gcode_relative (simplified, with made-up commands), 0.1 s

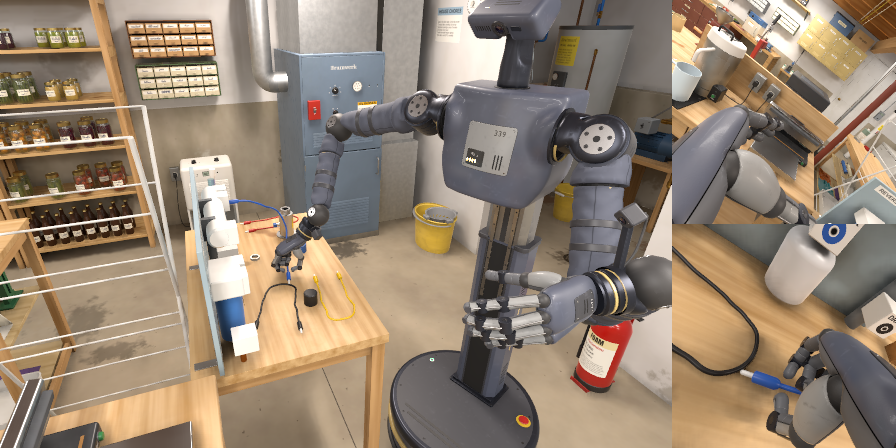R 409 -484 16, 7 5 -100, 85 -52 4, 8, tips 18 30 106, 18 64 108, 6 44 74, -10 40 66, -21 39 59. L 578 264 425, 29 -93 -24, -96 -28 -9, 96, tips 15 12 123, 21 -106 124, 4 -106 125, -13 -107 122, -28 -104 102. Base. Camera 1037 471 766, -59 -67 -45, -75 67 -1

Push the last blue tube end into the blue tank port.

T1 G91 G1 X0.2 Y0.1 Z-1.2 A0.5 B0.1 C0.0 S2.5
T1 M100 (thumb) 0.0 3.0 0.0
T1 M100 (index) 1.0 -3.0 0.0
